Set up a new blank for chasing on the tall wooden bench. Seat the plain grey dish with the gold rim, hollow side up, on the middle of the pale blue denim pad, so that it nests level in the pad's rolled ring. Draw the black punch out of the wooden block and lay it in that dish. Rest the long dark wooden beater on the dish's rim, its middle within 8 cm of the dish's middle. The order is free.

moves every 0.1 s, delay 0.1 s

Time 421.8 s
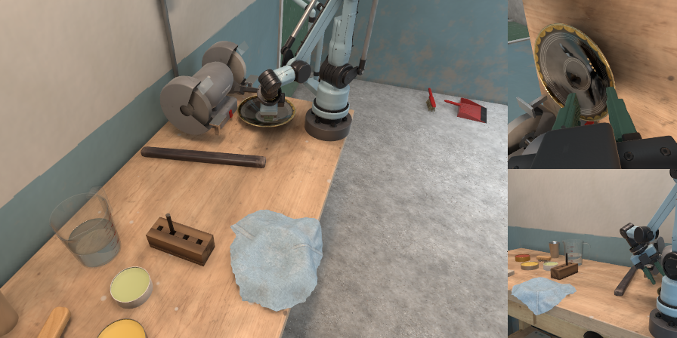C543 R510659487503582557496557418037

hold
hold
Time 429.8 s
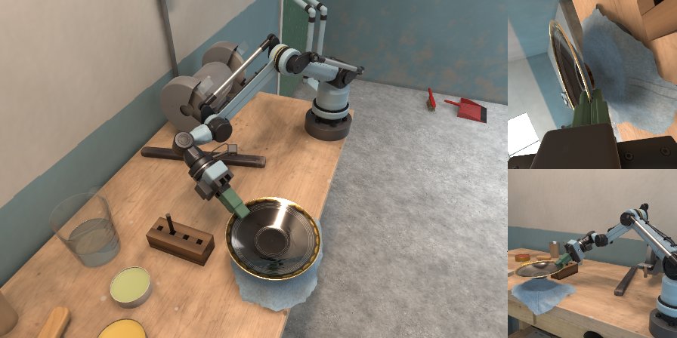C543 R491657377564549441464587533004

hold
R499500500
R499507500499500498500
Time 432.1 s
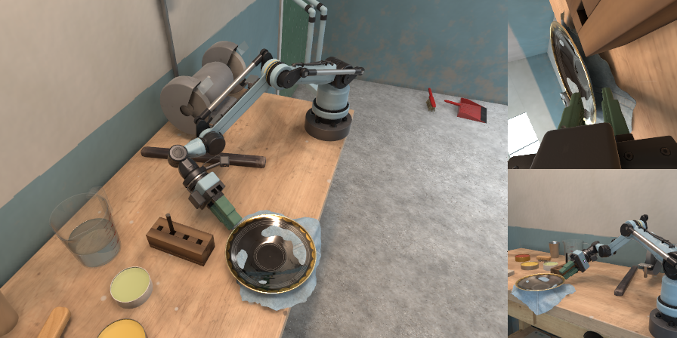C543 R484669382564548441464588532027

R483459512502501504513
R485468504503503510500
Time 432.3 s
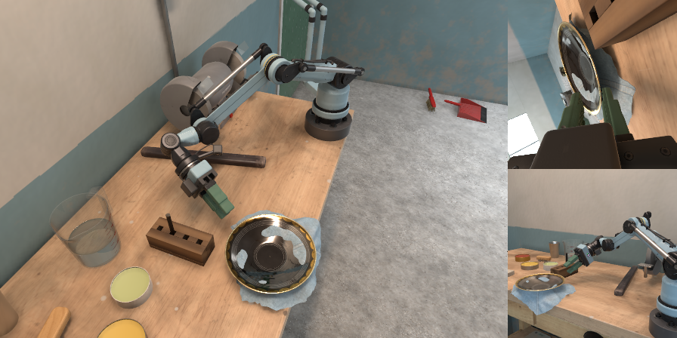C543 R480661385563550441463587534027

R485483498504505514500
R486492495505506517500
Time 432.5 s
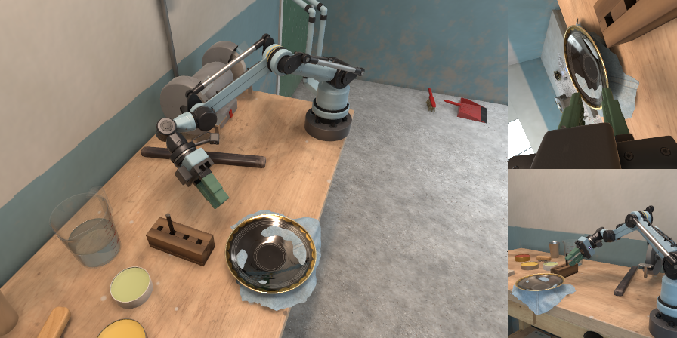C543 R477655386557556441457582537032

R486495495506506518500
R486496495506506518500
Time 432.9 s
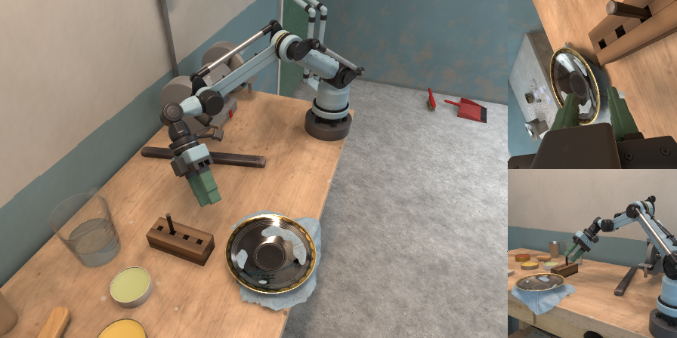C543 R471653384536573442442566548040

R485495495506507518500
R485495495506507518500
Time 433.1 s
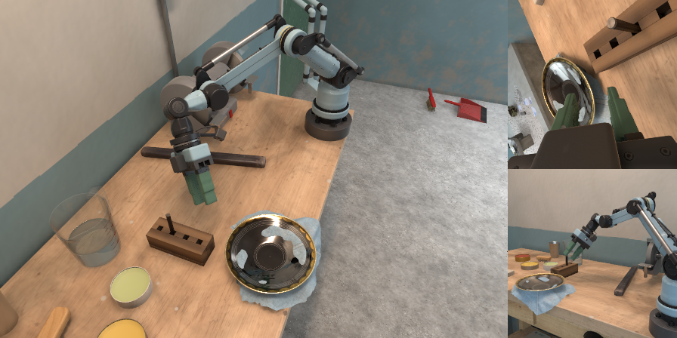C543 R468652383524580445436556553040

R486494496505506518500
R485494497505506518500
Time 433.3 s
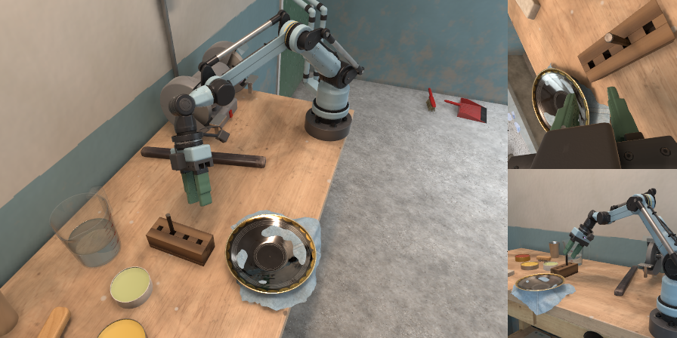C543 R465651382511584447432545558040

R485493496506506518500
R485493496506506517500
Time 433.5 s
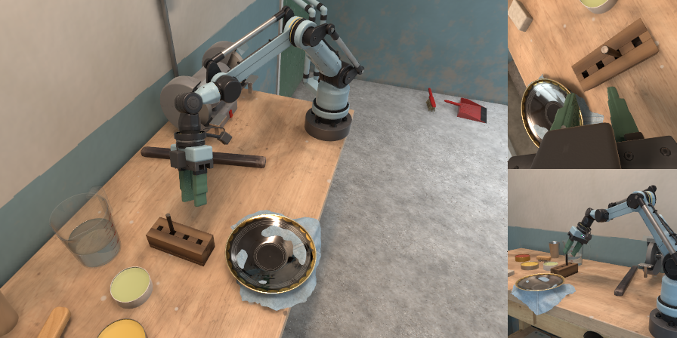C543 R461650382497587451430533563040

R485493497506506517500
R486493497506506517500
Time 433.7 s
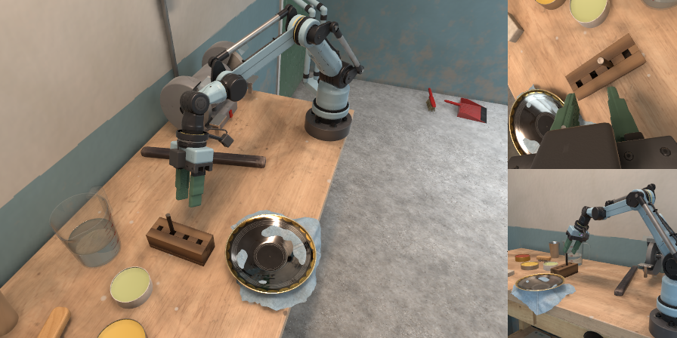C543 R458648381485588455429522567040

R487493497505506516500
R489495498504505513500
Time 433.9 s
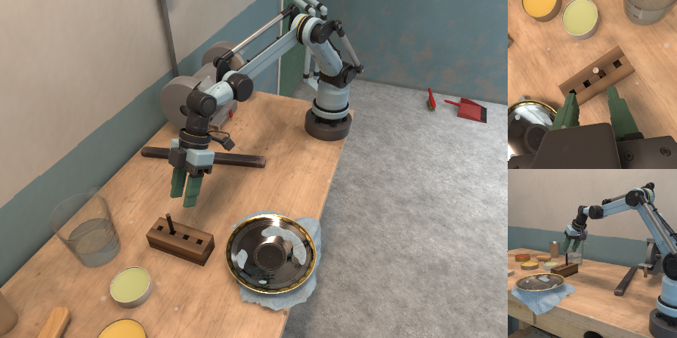C543 R455647380472587460430510571040

R493497498503503509500
R496498499
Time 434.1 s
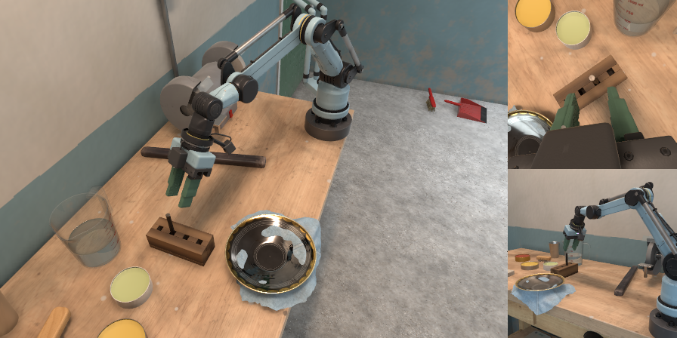C543 R453646380463586463432502573040

hold
hold
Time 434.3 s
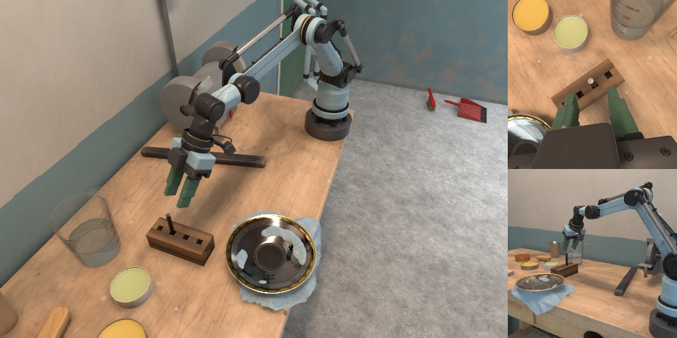C543 R453645380461585464432500574040

hold
R497509497
R493519493
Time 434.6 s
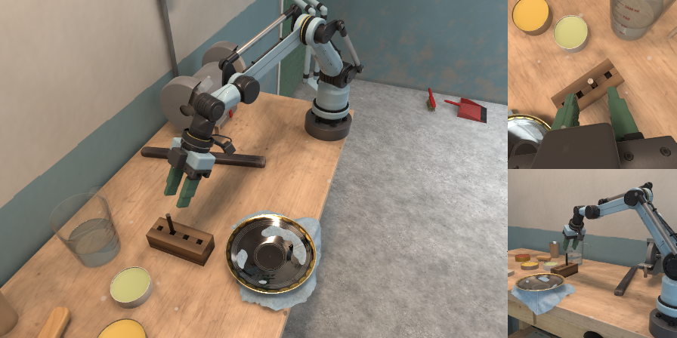C543 R453646380461585464432500574040

R490526490
R490528489
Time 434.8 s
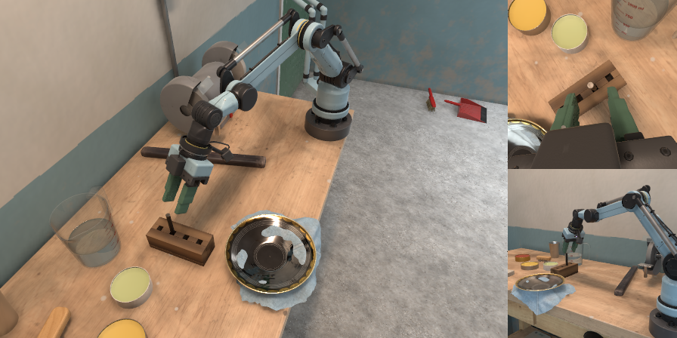C543 R451650378461585464432500574040

R491524490
R493517493
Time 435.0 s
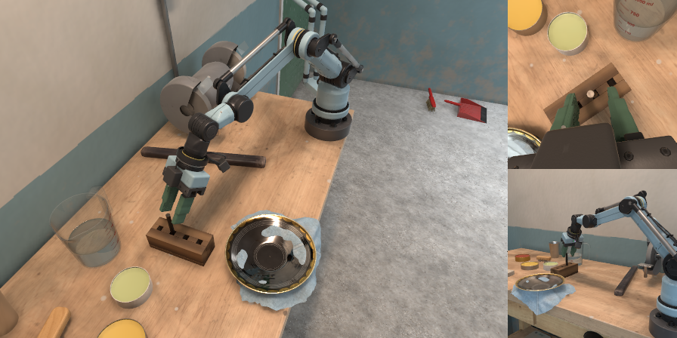C543 R449656376461585464432500574040

R496509496
hold
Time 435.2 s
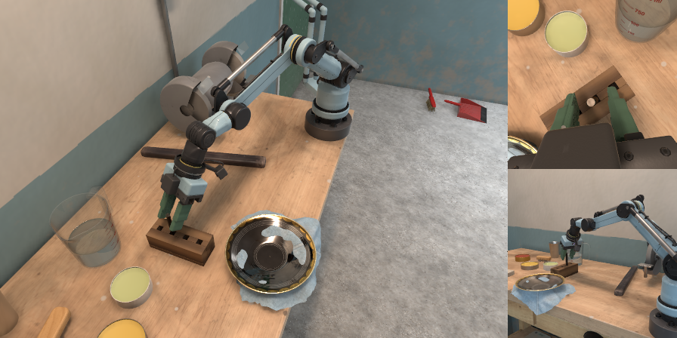C543 R447659374461585464432500574040

hold
R500500500500500501460
hold
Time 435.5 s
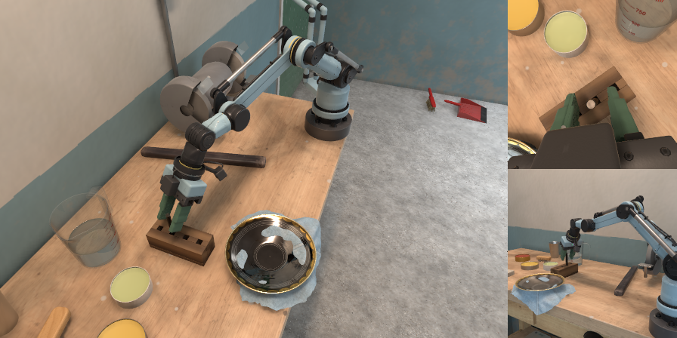C543 R447660374461585464432500574040

hold
hold
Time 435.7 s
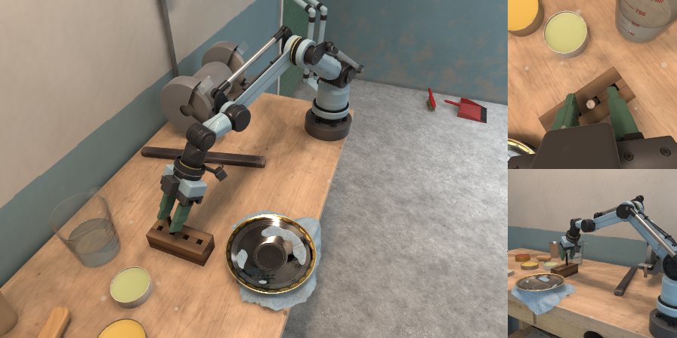C543 R447660374461585464432500574040

hold
hold
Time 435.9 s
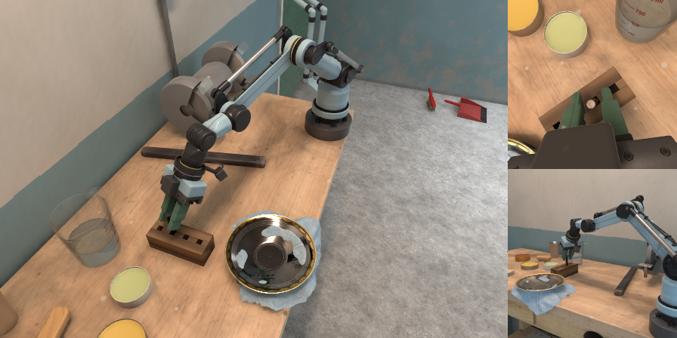C543 R447660374461585464432500574018

hold
hold
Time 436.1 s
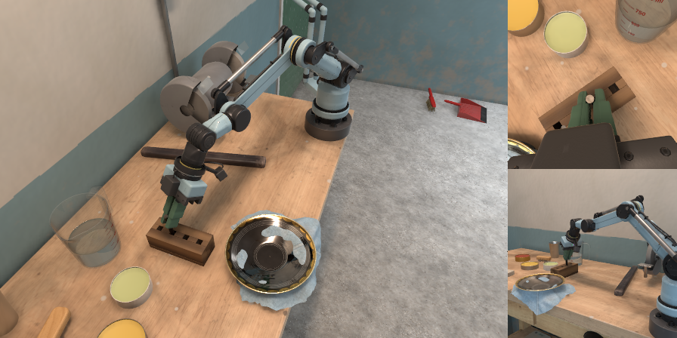C543 R447660374461585464432500574009

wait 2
R500489500
R500477500
R500465500
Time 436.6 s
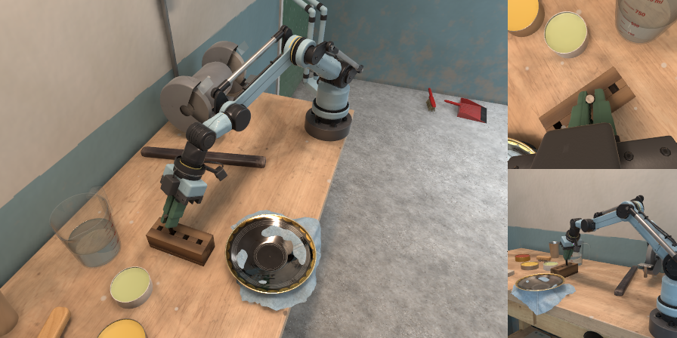C543 R447658374461585464432500574009

R501459500499501499500
R505464500498504495500
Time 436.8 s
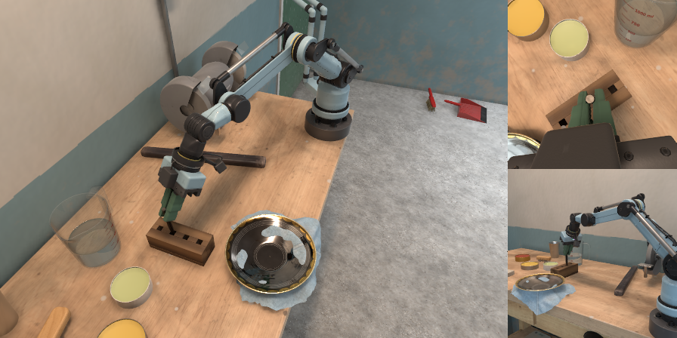C543 R447651374461585464432500574009

R509474499497507491500
R512488499497510489500
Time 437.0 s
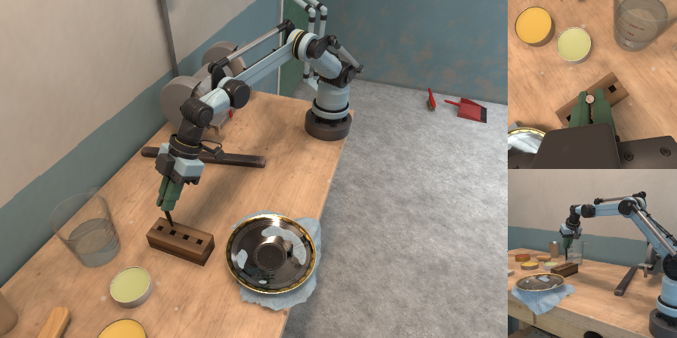C543 R448643374463586464434503575009

R514498498496511487500
R515504498496512486500
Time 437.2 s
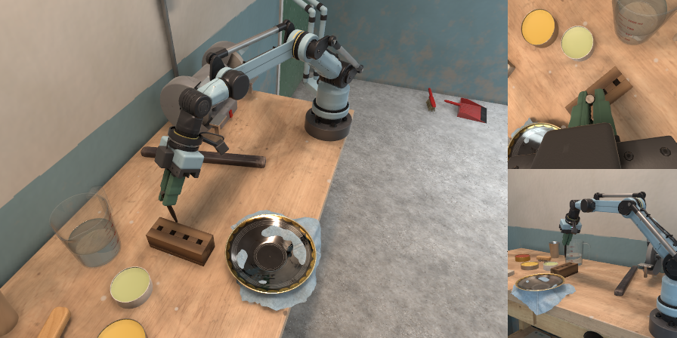C543 R450640374467588465440510580009

R515505498496512485500
R516506498496512485500
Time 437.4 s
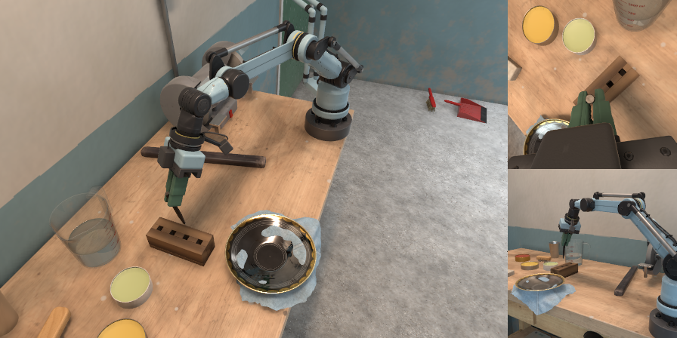C543 R453641373473589465449518584009

R516507499497512485500
R517508499498512485500
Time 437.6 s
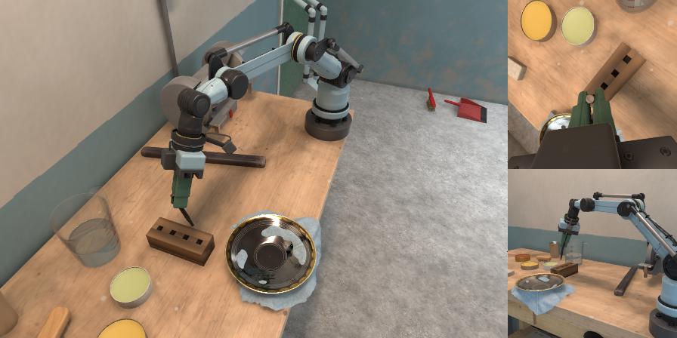C543 R457642373480591464458525587009

R517508498498512485500
R517509498498512485500
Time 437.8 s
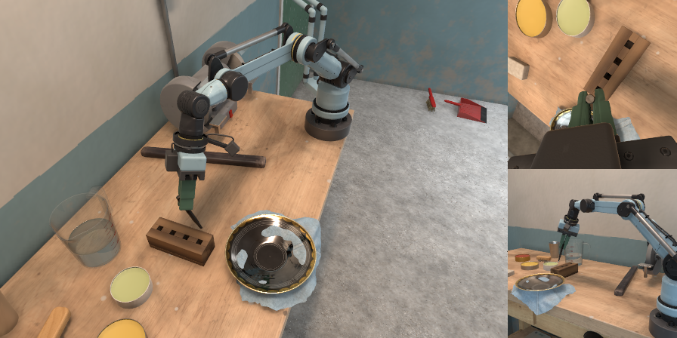C543 R460643373486592464469531590009

R517509499498512485500
R518509499499511484500
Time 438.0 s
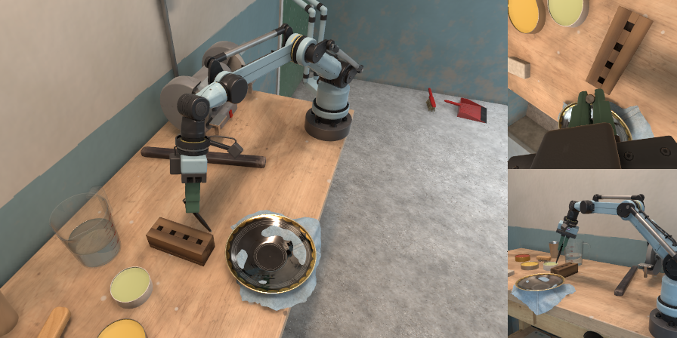C543 R464645372493593463481535592009

R518508499500511484500
R518508499500511485500
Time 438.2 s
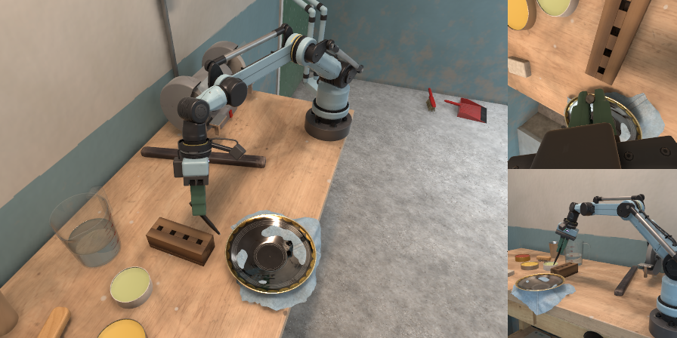C543 R468647372500593462493538592009

R518508499501512485500
R518507499501511484500
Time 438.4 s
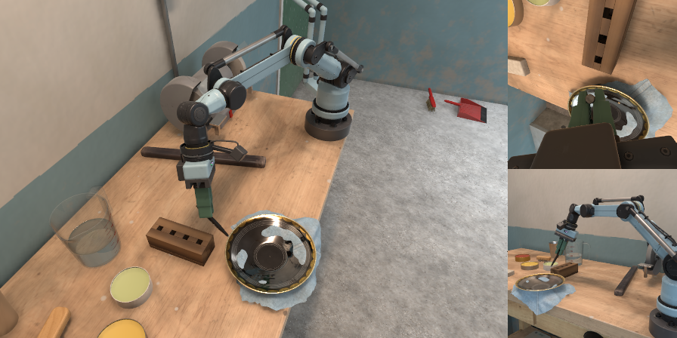C543 R471649372508592462505538592009

R518506499501511484500
R518507500502511484500
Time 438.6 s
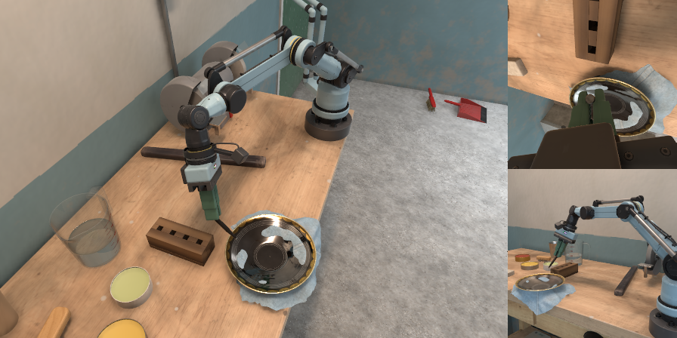C543 R475651371515591462517536592009

R519507500503510484500
R519508500503510484500
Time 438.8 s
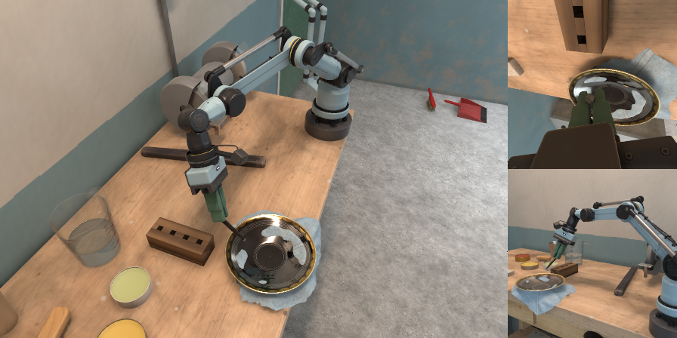C543 R479652371522589461529532590009

R519509500503510484500
R519511501504510484500
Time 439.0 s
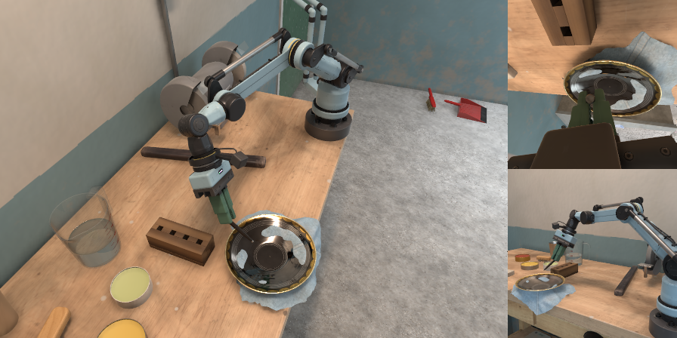C543 R483654371530587461539526588009

R518512501505509484500
R518512501505508484500
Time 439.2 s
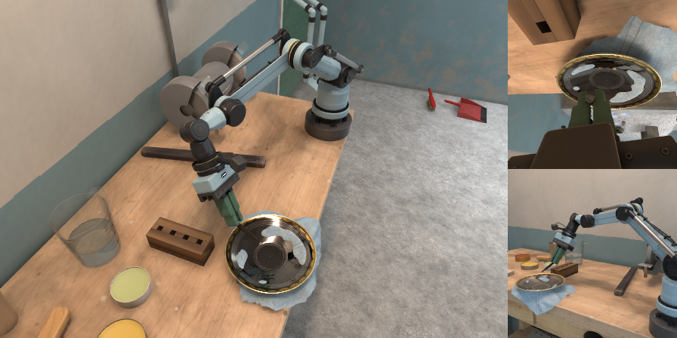C543 R487656371537584461548519586009

R516511501504508486500
R513508501503506489500
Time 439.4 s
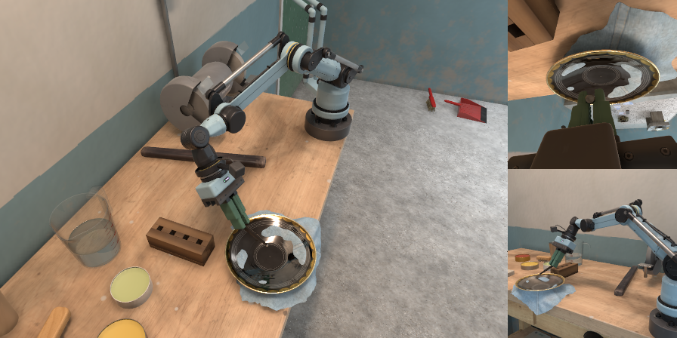C543 R491659371544581461555510583009

R509505501503504492500
R504503500
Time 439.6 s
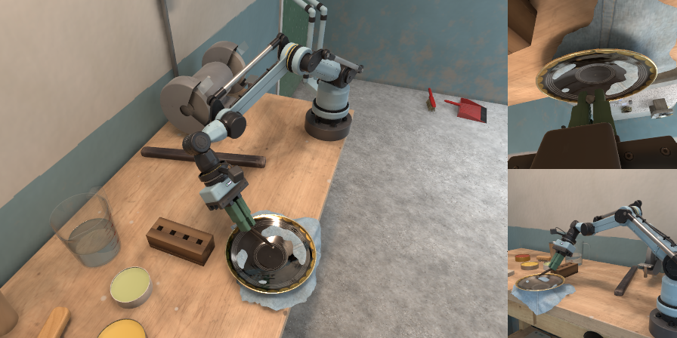C543 R494660371549578461559503580009

hold
hold
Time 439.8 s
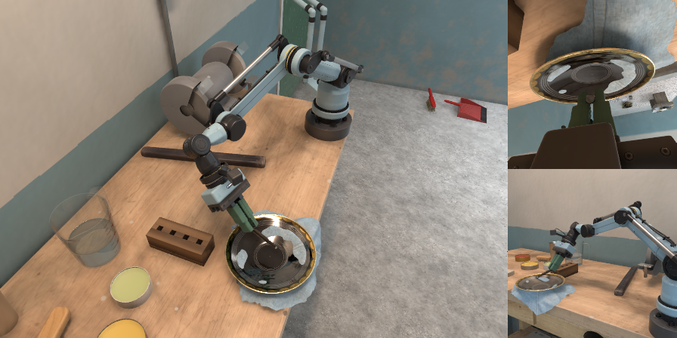C543 R495661372551577461561500580009

hold
R502508499
R504516498
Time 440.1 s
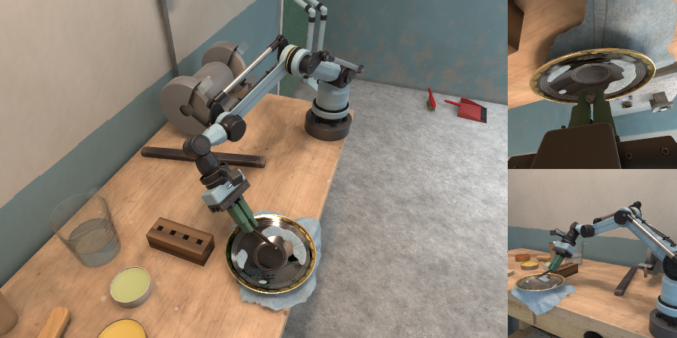C543 R495661371551577461561500580009

R504521497
R503521498
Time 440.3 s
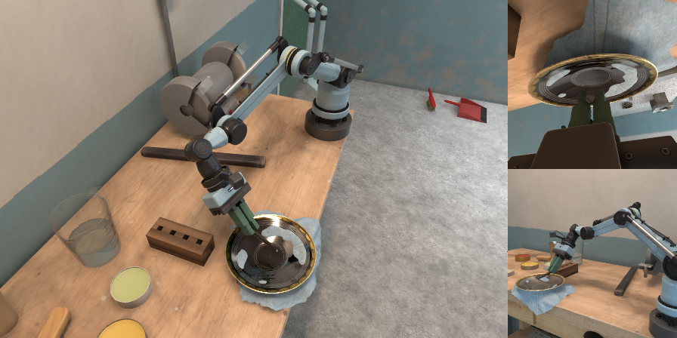C543 R496665371551577461561500580009

R502518499
R501513500500501500520
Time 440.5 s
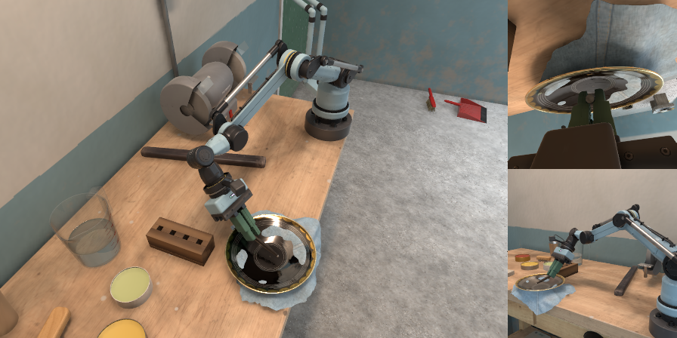C543 R496669371551577461561500580009

hold
R500502500
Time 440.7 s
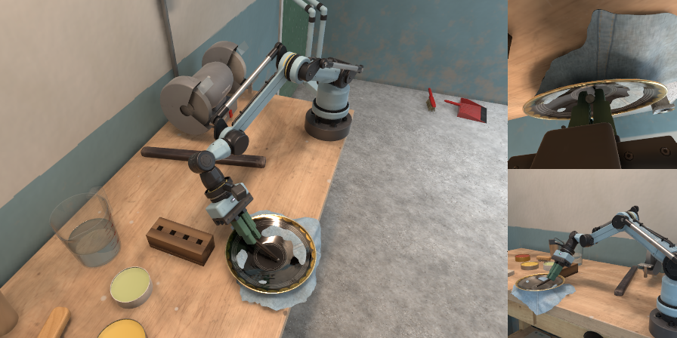C543 R497672370551577461561500579009

hold
hold
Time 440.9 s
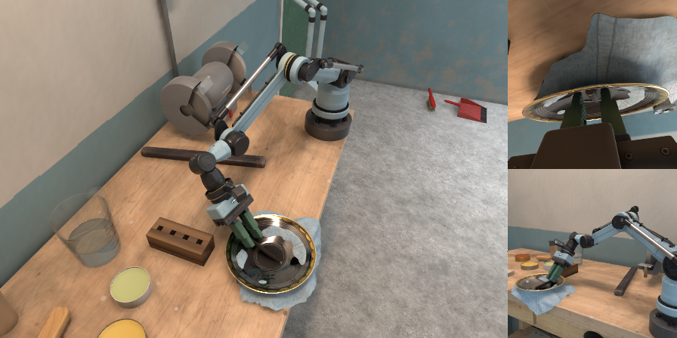C543 R497673370551577461561500579028

hold
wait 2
R498490501
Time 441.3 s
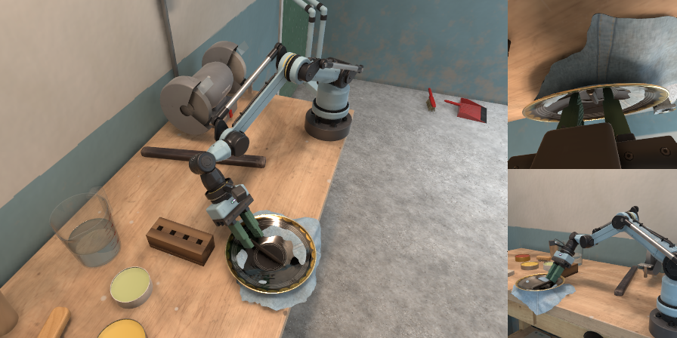C543 R497673370551577461561500579029

R496478503
R494467505
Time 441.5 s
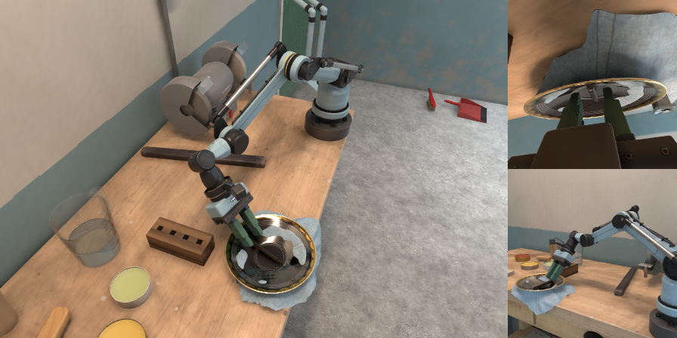C543 R496670371551577461561500579029

R492462509501499501525
R488470521503497506500
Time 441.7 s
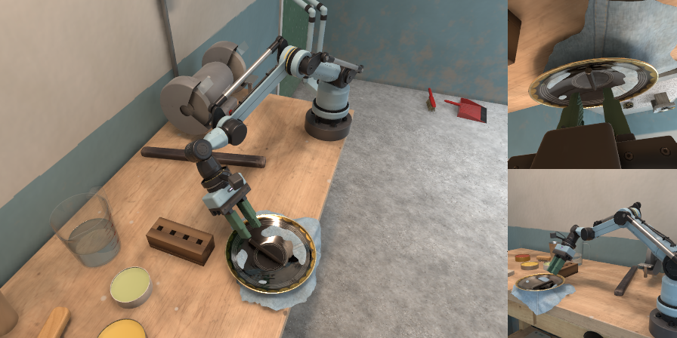C543 R495662372550577461561500579029

R485483532506495510500
R484495538508493513500
